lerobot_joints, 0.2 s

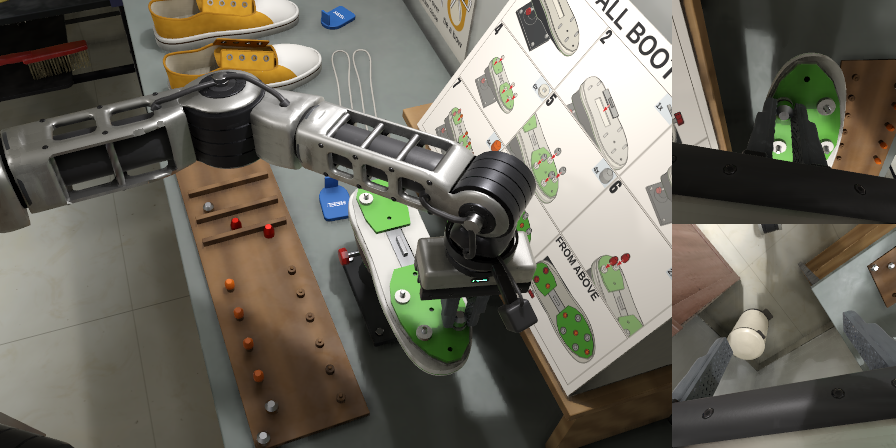R joints 127 34 -89 111 -53 99 -100, 321 -98 355, 0 0 -100, 0 100 0, 110. L joints 89 31 -80 58 -96 98 -53, 579 244 180, 0 0 -100, -99 -17 0, 16. Torso joints 358. Base. Camera 474 -176 873, -5 61 -79, 100 9 0
{"right_j1.pos": 127.2, "right_j2.pos": 34.3, "right_j3.pos": -88.9, "right_j4.pos": 110.7, "right_j5.pos": -53.2, "right_j6.pos": 98.9, "right_j7.pos": -100.2, "right_grip.pos": 100, "left_j1.pos": 89.0, "left_j2.pos": 30.7, "left_j3.pos": -79.6, "left_j4.pos": 58.4, "left_j5.pos": -96.0, "left_j6.pos": 97.9, "left_j7.pos": -52.8, "left_grip.pos": 15, "t1.pos": 357.8, "forward.pos": 0.0, "left.pos": 0.0, "turn_left.pos": 0.0}

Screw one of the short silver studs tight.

{"right_j1.pos": 127.2, "right_j2.pos": 34.3, "right_j3.pos": -88.9, "right_j4.pos": 110.7, "right_j5.pos": -53.2, "right_j6.pos": 98.9, "right_j7.pos": -100.3, "right_grip.pos": 100, "left_j1.pos": 89.3, "left_j2.pos": 30.7, "left_j3.pos": -80.2, "left_j4.pos": 58.4, "left_j5.pos": -95.5, "left_j6.pos": 97.6, "left_j7.pos": -82.3, "left_grip.pos": 8, "t1.pos": 357.8, "forward.pos": -0.1, "left.pos": -0.1, "turn_left.pos": 0.0}
